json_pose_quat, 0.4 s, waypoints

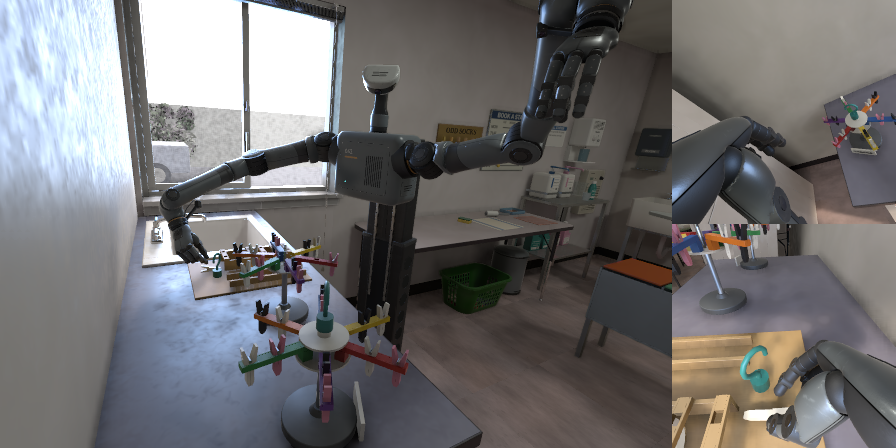R 569 -340 59, -53 25 -81, 65 73 -20, 10, tips 17 27 124, 25 65 125, 6 44 75, -13 40 67. L 440 606 580, 0 0 -100, -100 0 0, 96, tips 17 13 122, 29 -106 123, 6 -107 125, -18 -107 121. Base. Camera 1104 707 535, -74 -62 -28, -65 75 6
{"right": {"position": [0.569, -0.340, 0.059], "rotation": [0.305, -0.367, -0.879, -0.012], "gripper": 0.010, "thumb": [0.017, 0.027, 0.124], "index": [0.025, 0.065, 0.125], "middle": [0.006, 0.044, 0.075], "ring": [-0.013, 0.040, 0.067]}, "left": {"position": [0.440, 0.606, 0.580], "rotation": [0.001, 0.708, -0.706, 0.000], "gripper": 0.096, "thumb": [0.017, 0.013, 0.122], "index": [0.029, -0.106, 0.123], "middle": [0.006, -0.107, 0.125], "ring": [-0.018, -0.107, 0.121]}, "base": [0.000, 0.000, 0.000]}

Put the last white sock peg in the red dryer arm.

{"right": {"position": [0.569, -0.340, 0.030]}}
